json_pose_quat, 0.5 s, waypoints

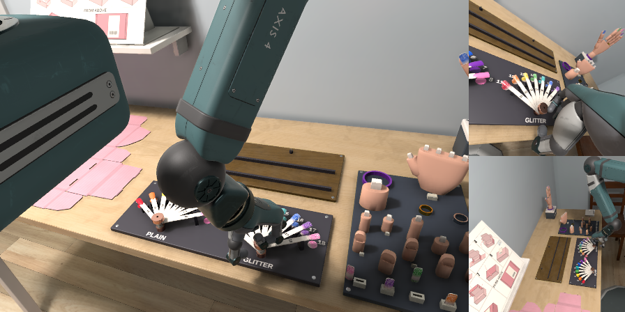R 278 -134 843, -10 7 -99, 81 -57 -12, 18, tips 17 23 107, 17 70 108, 7 44 74. Base. Camera -45 -256 1273, 76 33 -56, 34 -93 -9
{"arm": {"position": [0.278, -0.134, 0.843], "rotation": [0.053, -0.885, -0.462, 0.029], "gripper": 0.018, "thumb": [0.017, 0.023, 0.107], "index": [0.017, 0.070, 0.108], "middle": [0.007, 0.044, 0.074]}, "base": [0.000, 0.000, 0.000]}

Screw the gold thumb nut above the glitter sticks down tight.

{"arm": {"position": [0.279, -0.117, 0.841], "rotation": [0.053, -0.871, -0.488, 0.029], "index": [0.016, 0.070, 0.108]}}
